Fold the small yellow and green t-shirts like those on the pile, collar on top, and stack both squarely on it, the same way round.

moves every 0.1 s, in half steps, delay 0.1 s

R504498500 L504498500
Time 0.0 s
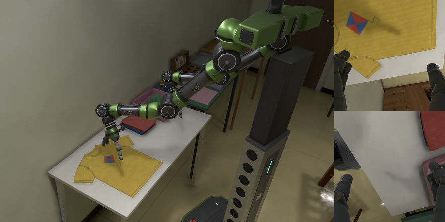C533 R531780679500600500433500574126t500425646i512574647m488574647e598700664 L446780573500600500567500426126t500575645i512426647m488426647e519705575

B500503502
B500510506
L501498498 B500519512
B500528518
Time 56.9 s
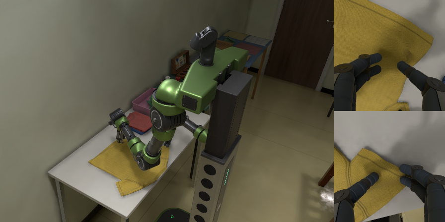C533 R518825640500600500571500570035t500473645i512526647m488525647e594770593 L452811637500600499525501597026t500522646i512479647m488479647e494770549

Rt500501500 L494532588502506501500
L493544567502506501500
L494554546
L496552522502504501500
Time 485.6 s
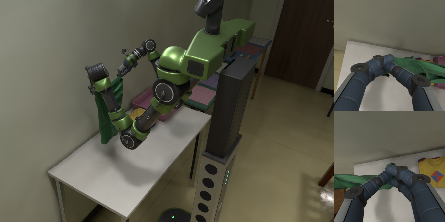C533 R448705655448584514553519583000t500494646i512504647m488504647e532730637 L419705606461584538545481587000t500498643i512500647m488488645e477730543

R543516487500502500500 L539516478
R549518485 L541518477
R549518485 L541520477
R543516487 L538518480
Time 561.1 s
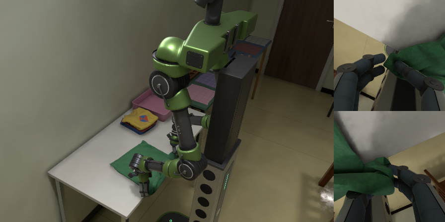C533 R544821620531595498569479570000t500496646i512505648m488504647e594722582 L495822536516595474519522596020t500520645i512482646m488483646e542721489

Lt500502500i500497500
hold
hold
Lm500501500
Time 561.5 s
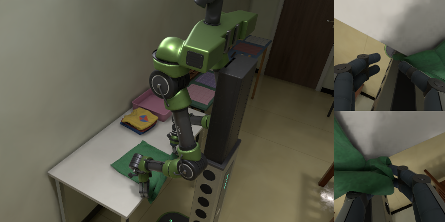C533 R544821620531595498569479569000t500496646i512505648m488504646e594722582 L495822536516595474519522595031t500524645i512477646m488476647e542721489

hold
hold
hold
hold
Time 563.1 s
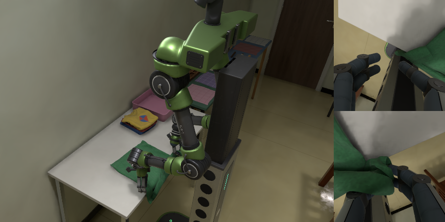C533 R544821620531595498569479569000t500496646i512505648m488504646e594722582 L491811537514596477520520596030t500524645i512477646m488477647e546719489

L468488545508502506500
L482496525
hold
L499500502
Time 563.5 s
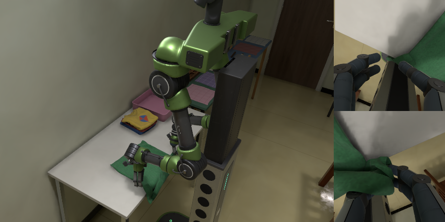C533 R544821620531595498569479569000t500496646i512505648m488504646e594722582 L486809544510598481520516597030t500524645i512477646m488477647e542721489

hold
hold
hold
hold
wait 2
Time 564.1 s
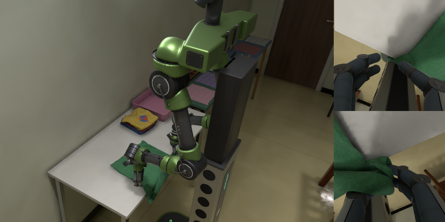C533 R544821620531595498569479569000t500496646i512505648m488504646e594722582 L486809544510598482520516597030t500524645i512477646m488477647e542721490

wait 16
L494498508504500502500
L487498518505500504500
L479496532508500506500
L472496542511500510500
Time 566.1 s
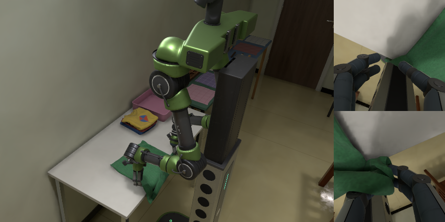C533 R544821620531595498569479569000t500496646i512505648m488504646e594722582 L485809546509598483520515597030t500524645i512477646m488477647e541721490

L464496554515500511500
L460498563516502514500
L457498568517502515500
L457498568517502515500
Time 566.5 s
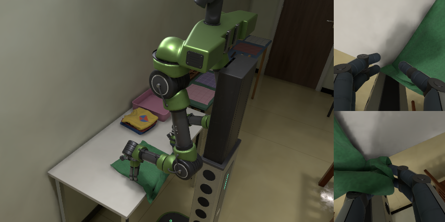C533 R544821620531595498569479569000t500496646i512505648m488504646e594722582 L479808555502600491520508598030t500524645i512477646m488477647e537723491

L454498569516504514500
L456502570516504514500
L455504572513504515500
L458510571513506515500
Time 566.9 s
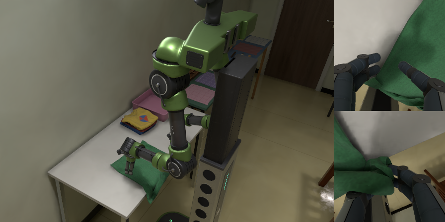C533 R544821620531595498569479569000t500496646i512505648m488504646e594722582 L471808567494600500521501598030t500524645i512477646m488477647e531725494

L460514572511506514500
L461520570511506514500
L459524569511506514500
L461528566509508513500
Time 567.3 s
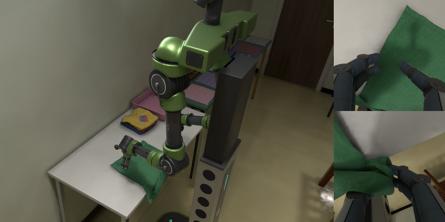C533 R544821620531595498569479569000t500496646i512505648m488504646e594722582 L464811579486599507525497597030t500524645i512477646m488477647e524727499

L460534563509510513500
L460538558507510512500
L465544548506510511500
L472546537503510508500
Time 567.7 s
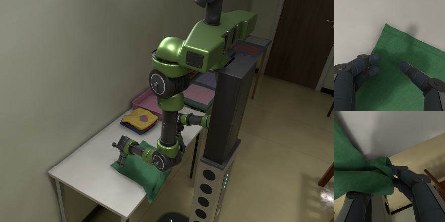C533 R544821620531595498569479570000t500496646i512505648m488504646e594722582 L456817590479597512530495595030t500524645i512477646m488477647e516729507

L480542524501508507500
L486532516
L492518507501504503500
hold
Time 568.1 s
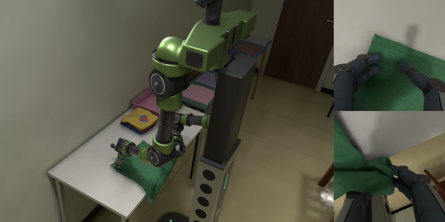C533 R544821620531595498569479570000t500496646i512505648m488504646e594722582 L453824594476596514534495594030t500524645i512477646m488477647e510729513

hold
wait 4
L501502498
hold
Lm500499500
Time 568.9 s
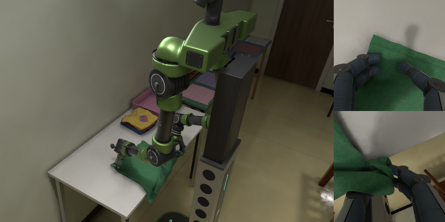C533 R544821620531595498569479570000t500496646i512505648m488504646e594722582 L452824595476596514535495593030t500524645i512477646m488477647e509729514

Lm500499500
hold
hold
hold
L500502500
hold
hold
Lm500498501
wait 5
Rt500518489i500486492m500488493 Lm500498501
Rt500499496i500503497m500503498
Rt500488499i500515499m500512500
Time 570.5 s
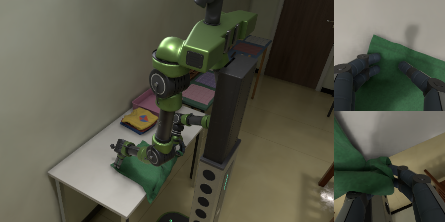C533 R544821620531595498569479570000t500496646i512505648m488504646e594722582 L452825595476596514535495593030t500524645i512477646m488477646e509729515

Rt500481501i500513499m500514501
Rt500481501i500516500m500517501
Rt500490500i500508500m500510500
Rt500497500m500505500
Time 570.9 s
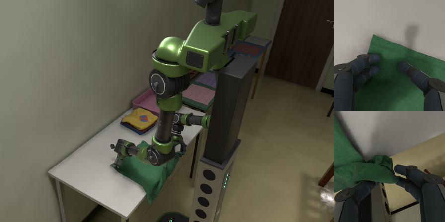C533 R544821620531595498569479569022t500479645i512519646m488518646e594722582 L452825595476596514535495593030t500524645i512477646m488477646e509729515

hold
hold
hold
Lm500497501
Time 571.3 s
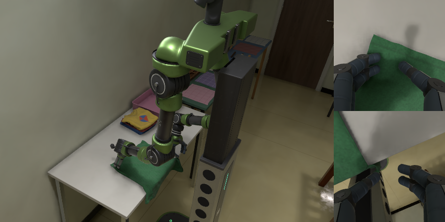C533 R544821620531595498569479569029t500476645i512523646m488523646e594722582 L452825595476596514535495593030t500524645i512477646m488477646e509729515

hold
Lm500497502
hold
hold
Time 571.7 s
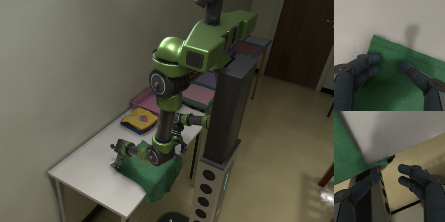C533 R544821620531595498569479569029t500476645i512523646m488523646e594722582 L452825595476596514535495593030t500524645i512477646m488477646e509729515

hold
hold
hold
Lm500497501
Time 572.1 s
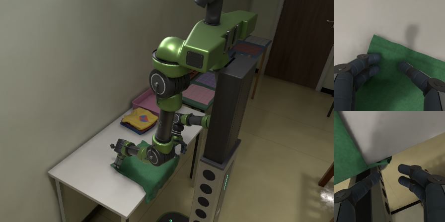C533 R544821620531595498569479569029t500476645i512523646m488523646e594722582 L452824595476596514535495593030t500524645i512477646m488477647e509729515

hold
hold
hold
Lm500497500
